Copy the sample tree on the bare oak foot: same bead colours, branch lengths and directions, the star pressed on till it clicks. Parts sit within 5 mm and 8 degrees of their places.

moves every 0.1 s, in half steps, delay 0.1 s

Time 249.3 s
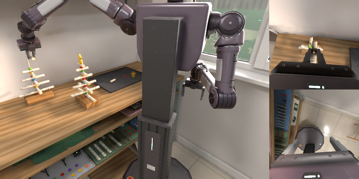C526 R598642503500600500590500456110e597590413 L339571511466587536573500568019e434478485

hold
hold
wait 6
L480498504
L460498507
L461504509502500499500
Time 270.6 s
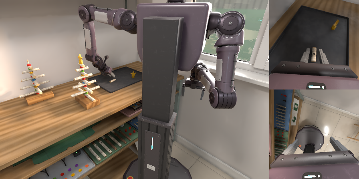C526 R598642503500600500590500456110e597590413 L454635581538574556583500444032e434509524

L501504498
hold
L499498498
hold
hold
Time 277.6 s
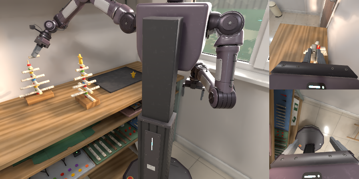C526 R598642503500600500590500456110e597590413 L340570512451574454432500573019e438485517

hold
hold
L499500498
hold
hold
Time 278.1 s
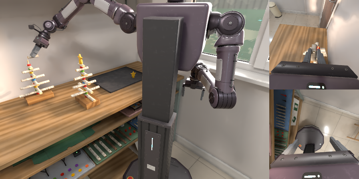C526 R598642503500600500590500456110e597590413 L339570512451574454432500573019e438485517

hold
hold
L503498495
hold
L501498496
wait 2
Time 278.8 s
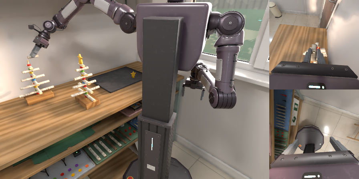C526 R598642503500600500590500456110e597590413 L339570512451574454432500573019e438485516

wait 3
L479494493
L460492491
L458498491
L468504490
L484506494
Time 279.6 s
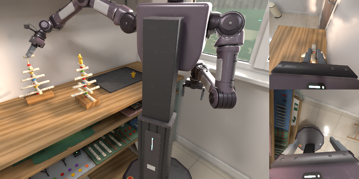C526 R598642503500600500590500456110e597590413 L333569511451574454432500573019e435491517

L497506497
L503510495
L503518495
L501528498
L499532498
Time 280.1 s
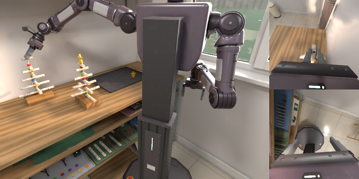C526 R598642503500600500590500456110e597590413 L330573510451574454432500573019e434496518

L501524498
L501510498502500499500
hold
hold
hold
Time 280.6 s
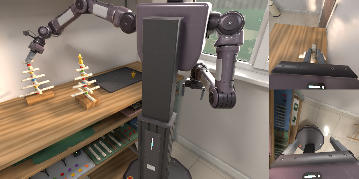C526 R598642503500600500590500456110e597590413 L330578511451575455432500573019e433498518

hold
hold
hold
L503500497
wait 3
L501502498
L501506498
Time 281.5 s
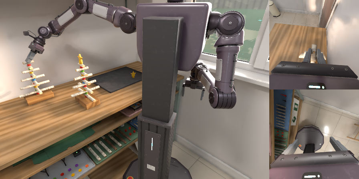C526 R598642503500600500590500456110e597590413 L330579511451575455432500573019e433498518

hold
hold
L503498497500500500500
hold
L503498497500500500512
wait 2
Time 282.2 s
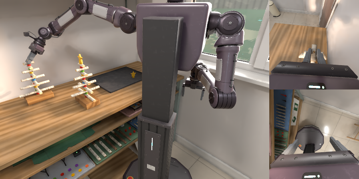C526 R598642503500600500590500456110e597590413 L330580511451574454432500573019e433499518

hold
L501496498
hold
L504496499
L515486510
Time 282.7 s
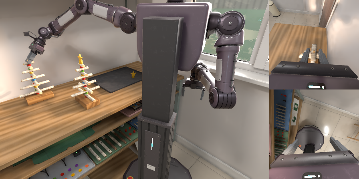C526 R598642503500600500590500456110e597590413 L330579511451574454432500573031e433498518

L531470522
L553460539
L571460552
L585472557
L591486555500502500500e534456515
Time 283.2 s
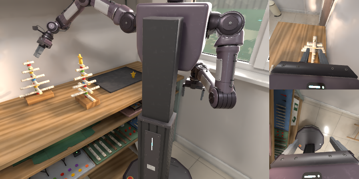C526 R598642503500600500590500456110e597590413 L346571523451574455432500573031e439485520

L585498549499514498500
L574504539499528498500
L566506533501534498500
L561506531502536499500
L557508532502538499500
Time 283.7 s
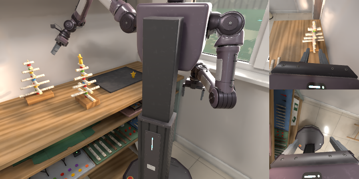C526 R598642503500600500590500456110e597590413 L366572535441575468452500588031e448472516

L557510532501538498500
L557510532501538498500
L556512530499538498500
L558512527499538498500
L557512525501538498500e495490466
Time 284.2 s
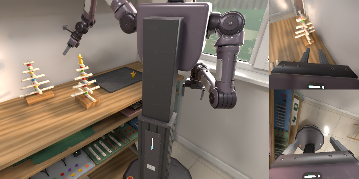C526 R598642503500600500590500456110e597590413 L381575544435576491487501599031e452464511

L556512528501538498500e477500450
L555516526501538498500e469508449
L555516526500538500500e473510458
L556514528500538500500e488504474
L556516530499538498500
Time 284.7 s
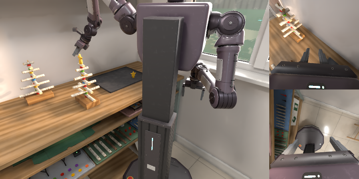C526 R598642503500600500590500456110e597590413 L396580552437576515523500597031e447465499

L556516528499538498500
L555516526499540498500
L555516524501540498500
L555516524502538499500
L555516526500538500500
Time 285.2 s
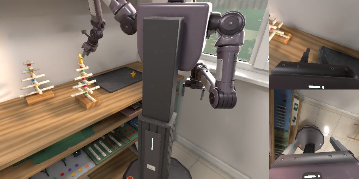C526 R598642503500600500590500456110e597590413 L410584560446577535554500584031e447464497

L557516525499538498500
L557518525499538498500
L555518524499538498500
L555518524499538498500
L555518524500538500500
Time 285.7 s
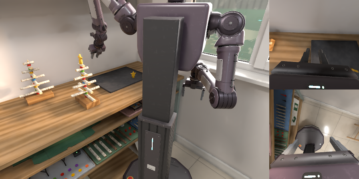C526 R598642503500600500590500456110e597590413 L425589567463578550581500559031e446466498

L556520521500540500500
L556520521499540498500
L555518524499538498500
L554520522500538500500
L554520522500538500500
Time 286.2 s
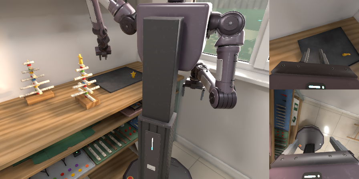C526 R598642503500600500590500456110e597590413 L442596575486578560597500523031e442471503

L554520522500538500500
L556520521498540501500
L554520520498538501500
L551520519499538498500
L553520518499538498500
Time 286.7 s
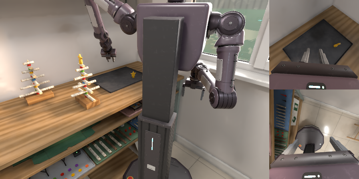C526 R598642503500600500590500456110e597590413 L456602582509579561599500486031e439478509

L553522518500538500500
L551522519500538500500
L551522519498538501500
L551522517498538501500
L553522518500538500500
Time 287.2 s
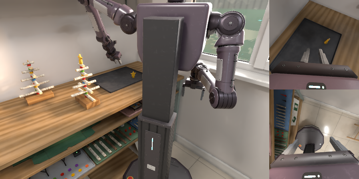C526 R598642503500600500590500456110e597590413 L470609588529580553587500451031e436487515

L551522517500538500500
L549522517500538500500
L548522515498538501500
L548524515499538502500
L546524514501538502500
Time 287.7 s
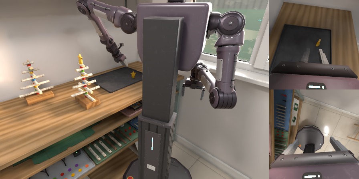C526 R598642503500600500590500456110e597590413 L484616593546581538564500423031e434501521

L546526514500538500500
L544526515500538500500
L539524514501534502500
L534520511501526502500
L529518506500518500500
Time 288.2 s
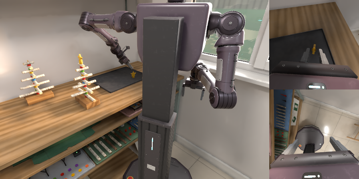C526 R598642503500600500590500456110e597590413 L495623598555581522536500407031e432525522

L521512502
L515508500
L506504500501500502500
hold
hold
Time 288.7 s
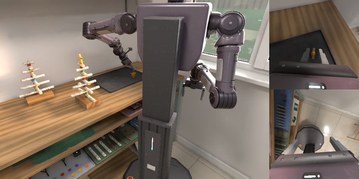C526 R598642503500600500590500456110e597590413 L498626599556581519533500406031e434533523

hold
L501496496
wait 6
L499498498
L498498499
hold
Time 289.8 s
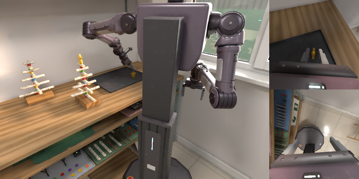C526 R598642503500600500590500456110e597590413 L498626599555581519533500406031e434533523

hold
hold
L501518496500502500500
L500538494
L501548496
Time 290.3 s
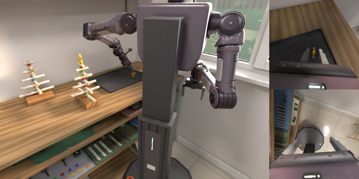C526 R598642503500600500590500456110e597590413 L498630598556581519532500405031e435537523

L501544498
L501532496
L501516498
L501506498
hold
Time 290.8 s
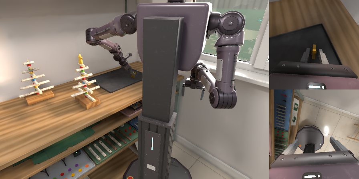C526 R598642503500600500590500456110e597590413 L498638598556581519532500405031e437543524

hold
L499498498500500500469
hold
hold
hold
hold
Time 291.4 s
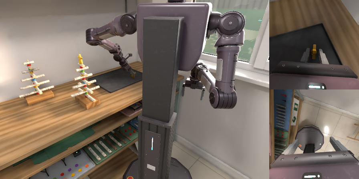C526 R598642503500600500590500456110e597590413 L498638599556581519532500405024e437543524

hold
hold
hold
L501492496
L501474496
L497450497
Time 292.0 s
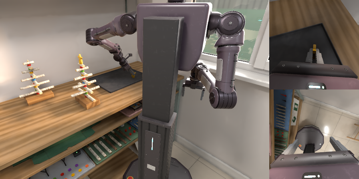C526 R598642503500600500590500456110e597590413 L498637598556581519532500405010e436541523

L484426496
L469410494500498500500
L454412490501494498500
L446422486501488496500
L454444486501478496500
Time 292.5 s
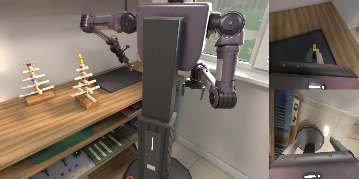C526 R598642503500600500590500456110e597590413 L491619598555581521534500406010e432519523

L462460490503468495500
L467470493503464495500
L469474492503462497500
L468476490503462497500
L468476490503462497500
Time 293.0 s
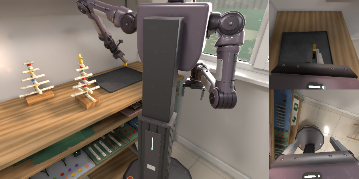C526 R598642503500600500590500456110e597590413 L479607595549578539563500422010e434493518

L468476490503462497500
L470478488502462499500
L470478488502462499500
L468478488504464499500
L465480487504464499500
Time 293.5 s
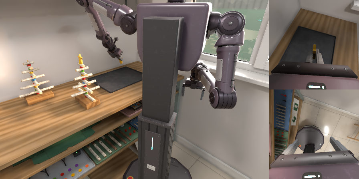C526 R598642503500600500590500456110e597590413 L470601593533576556586500450010e436485511

L467480487504462499500
L466480485504462499500
L466480485504464499500
L466480485504464499500
L466482485502462499500
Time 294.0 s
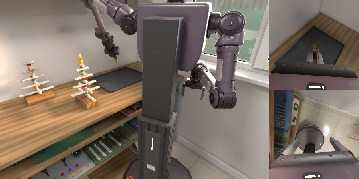C526 R598642503500600500590500456110e597590413 L461596589512574567598500483010e437479506

L464482483502462501500
L466480483504462501500
L466480483504462501500
L466482483502462501500
L463482481502462501500
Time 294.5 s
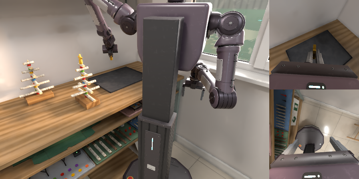C526 R598642503500600500590500456110e597590413 L451591585487571569598500519010e438476502

L463482479502464501500
L463482479502462501500
L463482479502462501500
L462484477503462503500
L462484477503462503500
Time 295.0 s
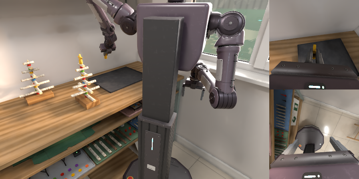C526 R598642503500600500590500456110e597590413 L440587580463570561585500552010e438476501

L462482477502462501500
L460482476501462502500
L461484474501462502500
L461484474501460504500
L459484474501460504500
